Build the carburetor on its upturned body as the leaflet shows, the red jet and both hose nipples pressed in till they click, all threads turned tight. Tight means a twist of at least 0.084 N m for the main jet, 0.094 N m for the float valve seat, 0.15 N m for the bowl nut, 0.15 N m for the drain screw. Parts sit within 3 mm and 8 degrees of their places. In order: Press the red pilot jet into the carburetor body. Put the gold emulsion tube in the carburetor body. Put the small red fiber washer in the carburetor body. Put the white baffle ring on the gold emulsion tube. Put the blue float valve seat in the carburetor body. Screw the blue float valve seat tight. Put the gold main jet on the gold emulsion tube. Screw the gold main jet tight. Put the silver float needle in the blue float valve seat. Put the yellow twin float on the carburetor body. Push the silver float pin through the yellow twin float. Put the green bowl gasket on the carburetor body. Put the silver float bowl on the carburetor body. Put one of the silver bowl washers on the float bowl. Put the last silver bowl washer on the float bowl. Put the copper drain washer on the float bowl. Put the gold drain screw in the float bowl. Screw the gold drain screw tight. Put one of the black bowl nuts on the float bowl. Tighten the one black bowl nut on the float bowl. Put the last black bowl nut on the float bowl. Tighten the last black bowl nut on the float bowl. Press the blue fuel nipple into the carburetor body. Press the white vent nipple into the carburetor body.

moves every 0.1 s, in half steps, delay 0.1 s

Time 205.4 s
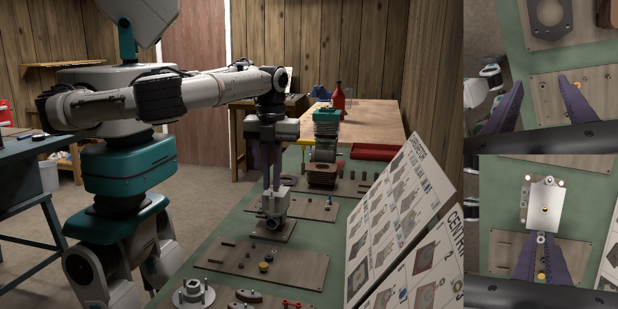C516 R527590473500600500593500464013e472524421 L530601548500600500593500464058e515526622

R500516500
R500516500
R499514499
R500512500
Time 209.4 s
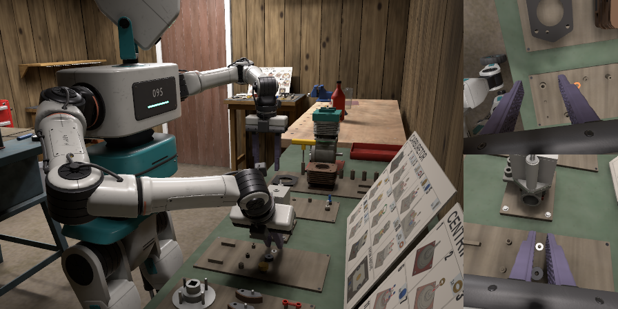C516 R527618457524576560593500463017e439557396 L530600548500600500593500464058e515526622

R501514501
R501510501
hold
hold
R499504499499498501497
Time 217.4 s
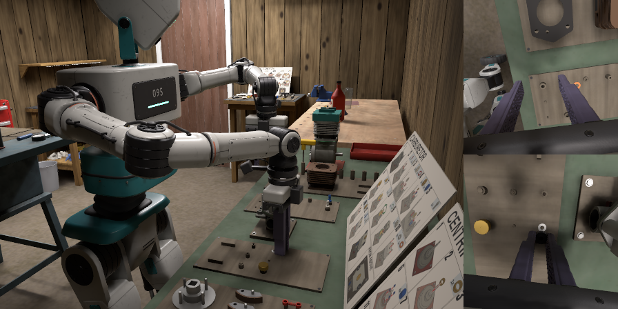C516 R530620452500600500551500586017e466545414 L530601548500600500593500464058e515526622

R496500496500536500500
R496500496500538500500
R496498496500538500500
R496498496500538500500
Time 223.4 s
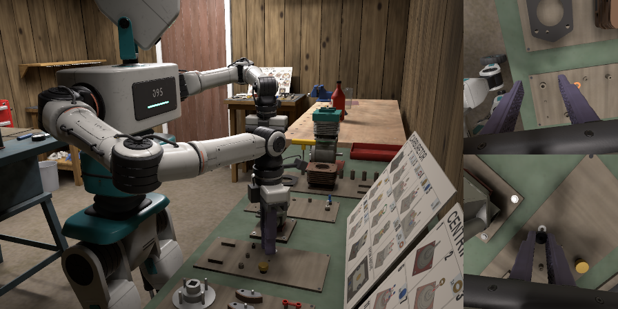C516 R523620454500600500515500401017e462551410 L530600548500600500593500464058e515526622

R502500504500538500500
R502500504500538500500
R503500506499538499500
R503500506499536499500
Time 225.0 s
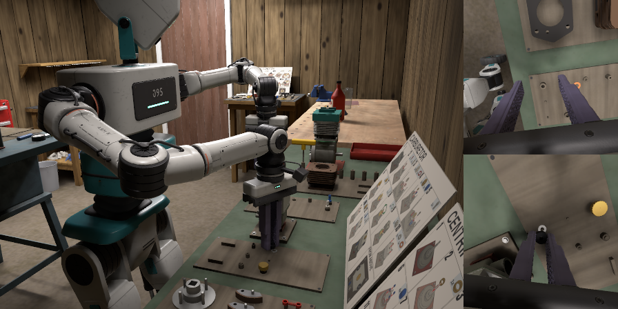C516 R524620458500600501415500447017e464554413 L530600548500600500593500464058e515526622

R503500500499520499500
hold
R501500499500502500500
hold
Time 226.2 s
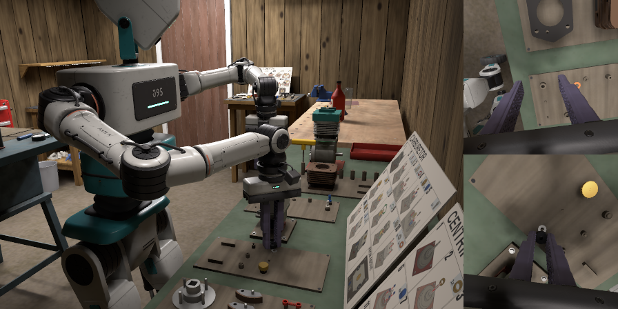C516 R526620458500600500402500478017e465555415 L530600548500600500593500464058e515526622

R504498498500536500500
R504500498500536500500
R504500498500536500500
R504500498500536500500
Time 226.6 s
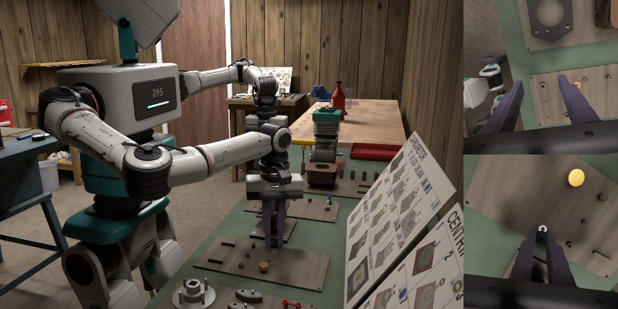C516 R527619458500600500400500506017e465556415 L530600548500600500593500464058e515526622

R504500498499538501500
R503502497499538501500
R503502497500536500500
R503500500500536500500e500498500
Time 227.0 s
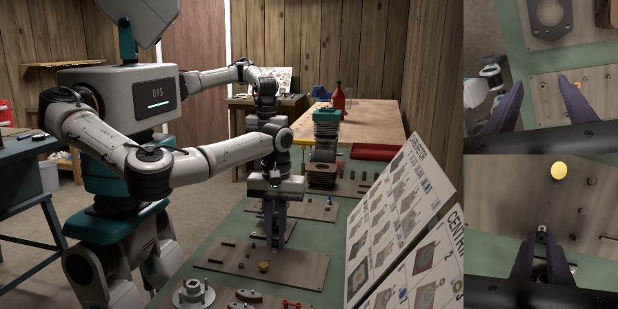C516 R528619458500600500406500534017e465557416 L530601548500600500593500464058e515526622

R503498500500534500500
R503498500500520500500
hold
hold
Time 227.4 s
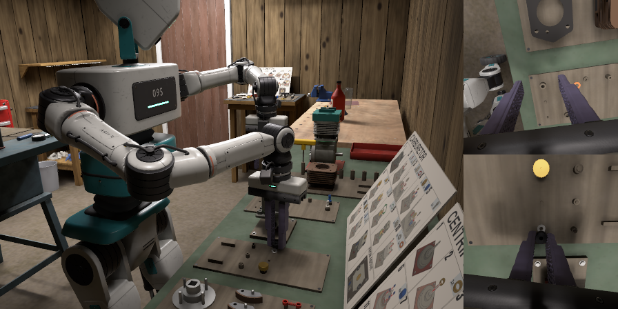C516 R528619457500600500415500552017e465557416 L530600548500600500593500464058e515526622

R501492496500498500500
R502486486500496500500
R505488463500490500500
R505498445500486500500
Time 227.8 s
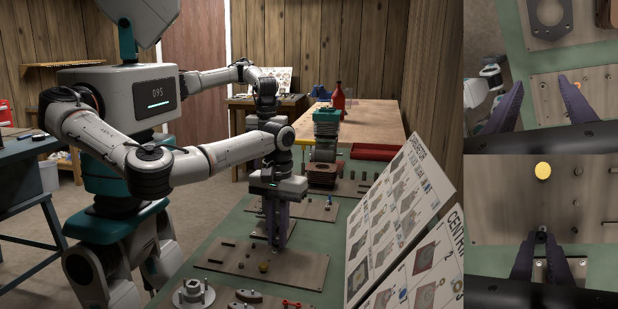C516 R529617455500600500413500550017e465555415 L530601548500600500593500464058e515526622

R505502439500484500500
R505504445500486500500
R505512466499492499500
R502518486499496499500
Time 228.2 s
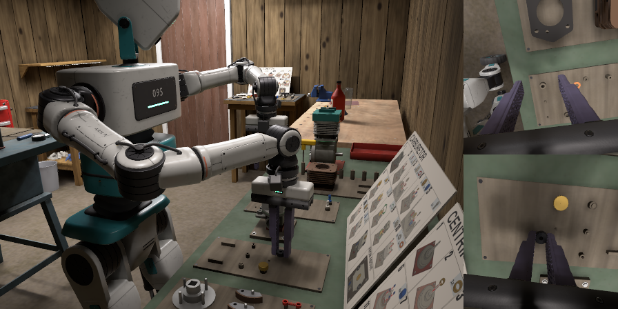C516 R530618443500600500409500541017e462554411 L530600548500600500593500464058e515526622

R500514497
R500504500500500500510
hold
hold
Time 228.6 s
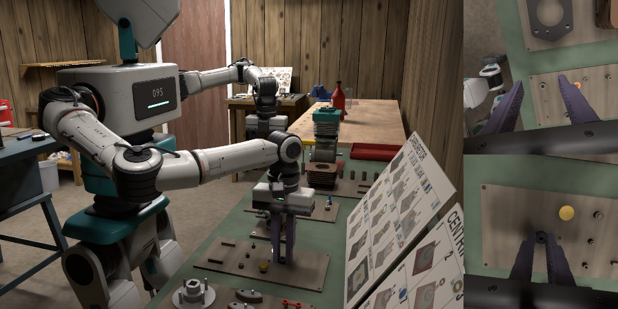C516 R530620442500600500408500539017e461555411 L530600548500600500593500464058e515526622

hold
hold
hold
R500482500
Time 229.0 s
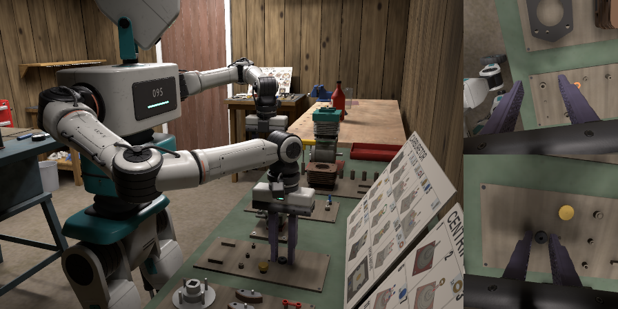C516 R530620442500600500408500539027e461555411 L530600548500600500593500464058e515526622

R499464504500502500494
R487462526500512500500
R476474549500522500492
R479494546500522500500
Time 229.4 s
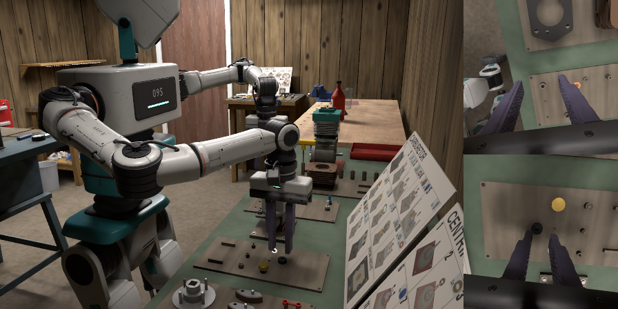C516 R527613448501600500412501547019e462553411 L530600548500600500593500464058e515526622

R485510533501516501500
R492512517501508501500
hold
hold
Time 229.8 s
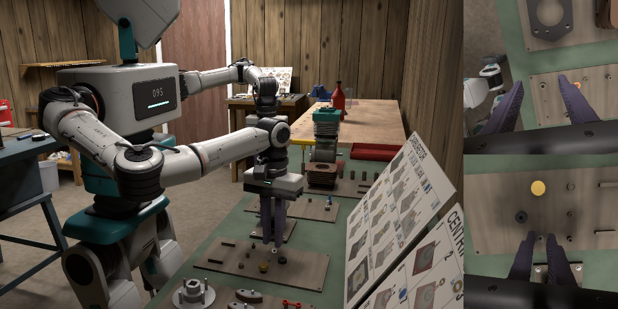C516 R525615452500600500416500554019e462555412 L530600548500600500593500464058e515526622

hold
R500516500500502500500
R500532500500504500500
R500532500500504500500
R500522500
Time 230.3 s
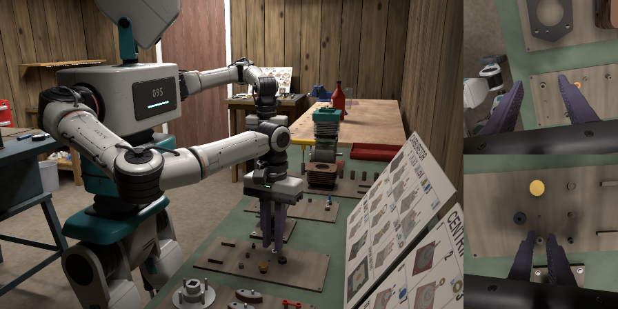C516 R525619452500600500417500555019e462557412 L530601548500600500593500464058e515526622

R500512500
hold
hold
R500500500500500500492
hold
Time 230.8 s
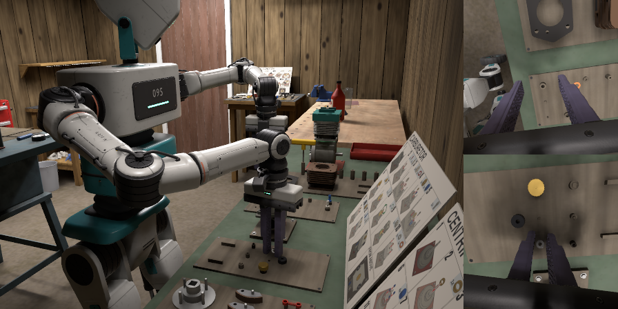C516 R525621452500600500417500556019e461558412 L530600548500600500593500464058e515526622

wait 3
R500500500500500500497
hold
hold
R500500500500500500496
R500500500500500500509
hold
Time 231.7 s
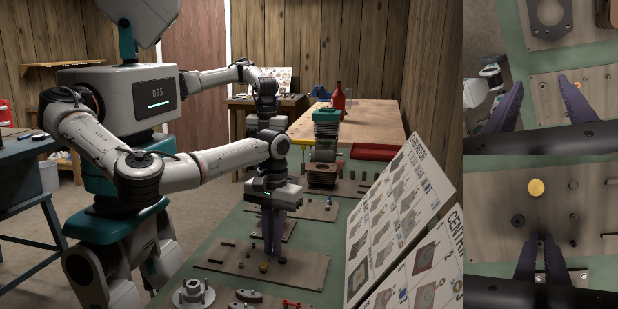C516 R525621452500600500417500556012e461558412 L530600548500600500593500464058e515526622

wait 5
R499486499
R499468499
R499442499
R500420500
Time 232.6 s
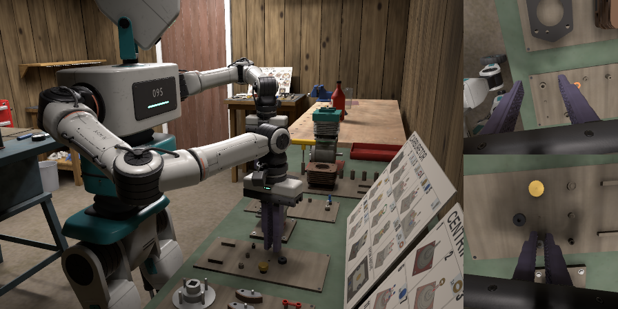C516 R525614452501600500417500556012e462555411 L530601548500600500593500464058e515526622

R501406501500494500500
R502400507500486500500
R505402515497466497500e519432504
R508412524494444492500e513418501
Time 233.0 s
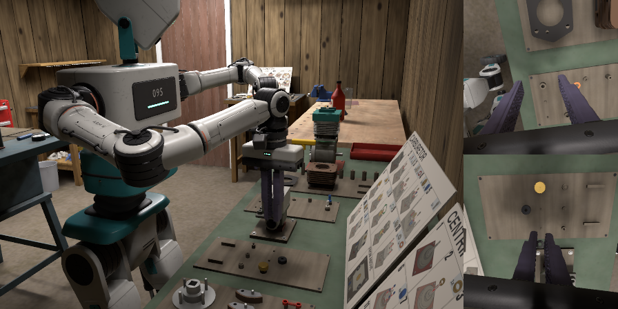C516 R526593453502600499410502544012e465543411 L530601548500600500593500464058e515526622

R512440531494428489500e507430501
R512468536494418489500
R514490538494416489500
R514496538494416486500
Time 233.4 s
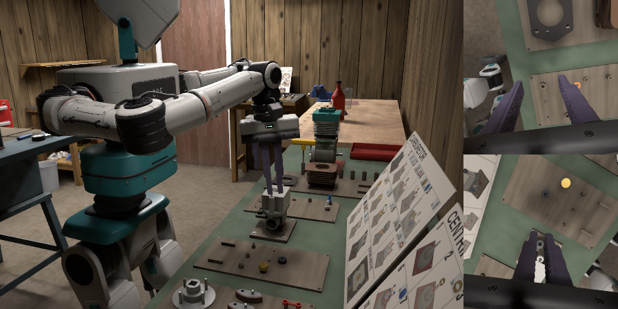C516 R528585461512599498402511487012e466534413 L530601548500600500593500464058e515526622

R513498539494414486500
R513500539494414486500
R513500539495416487500
R511500541495416487500
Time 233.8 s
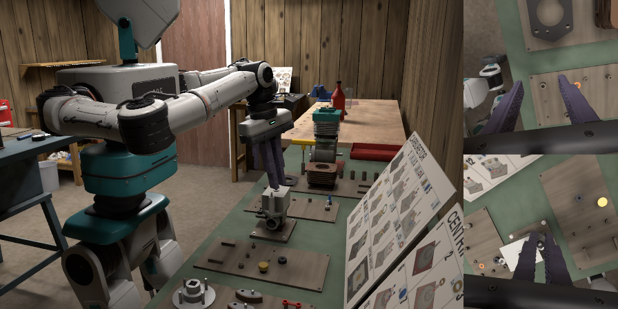C516 R531584470521598504431518430012e467534413 L530601548500600500593500464058e515526622

R511500541494414486500
R511500541494414486500
R510500542494416486500
R510500542494416486500
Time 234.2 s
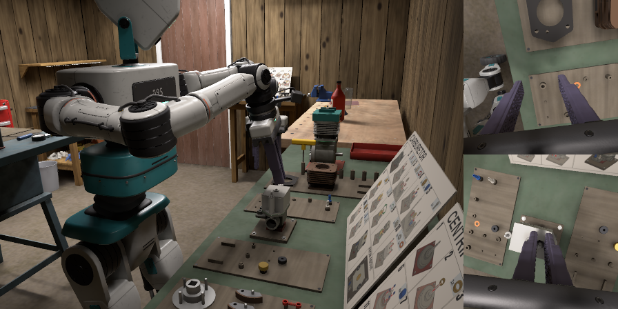C516 R533584479525596515489518402012e468536414 L530600548500600500593500464058e515526622

R510498542494414486500
R508498541494414486500
R505500541494414486500
R505500541493416487500
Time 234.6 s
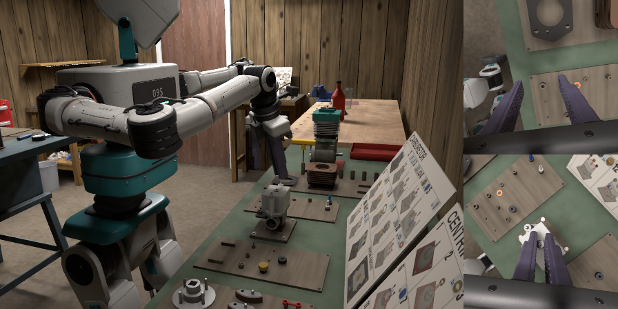C516 R535584488521594525552511415012e470537417 L530600548500600500593500464058e515526622

R505500538493418487500
R505500535493424487500
R502500527495440490500
R502500518498458493500
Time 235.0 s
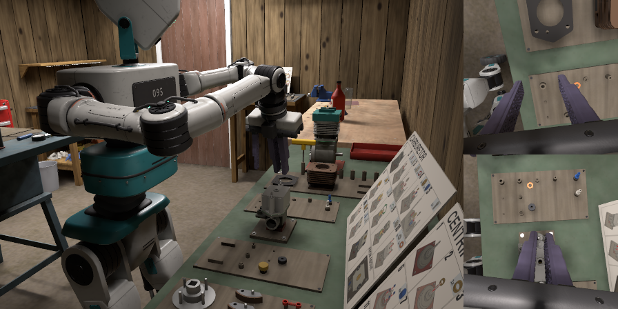C516 R536584495513594530589502455012e474537424 L530601548500600500593500464058e515526622

R503500508498478496500
hold
hold
hold
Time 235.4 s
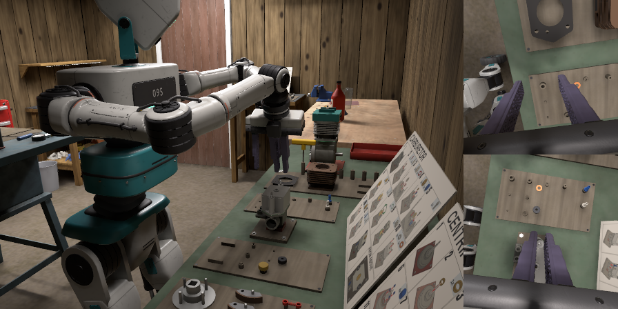C516 R536584496512594531593500464012e475537425 L530600548500600500593500464058e515526622

R500516500
R499530501
R500530500
R500522500
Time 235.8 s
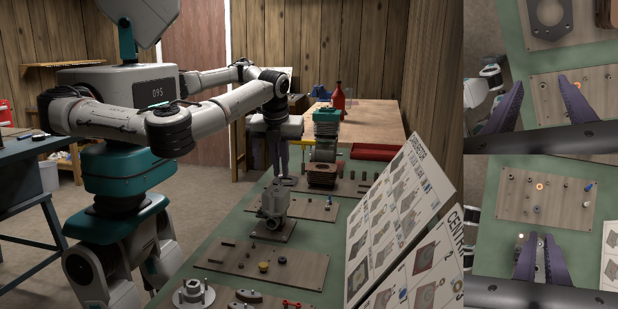C516 R536589497512594531593500464012e475540425 L530601548500600500593500464058e515526622

R500516500
R500514500
R500514500
R500514500
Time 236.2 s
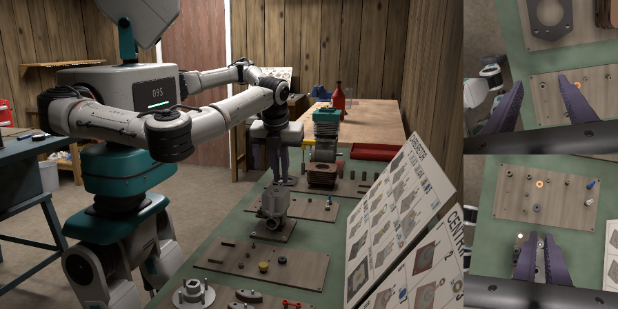C516 R536592497512594531593500464012e474542424 L530600548500600500593500464058e515526622

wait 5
R500500500500500500510
R500500500500500500508
hold
hold
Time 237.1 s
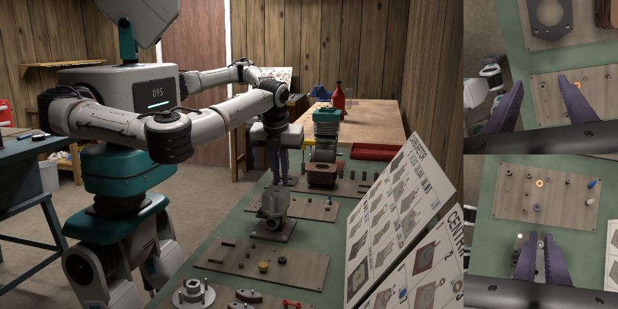C516 R536593497512594531593500464016e474542424 L530601548500600500593500464058e515526622

hold
hold
hold
hold
R500476500 L505502491500516500496
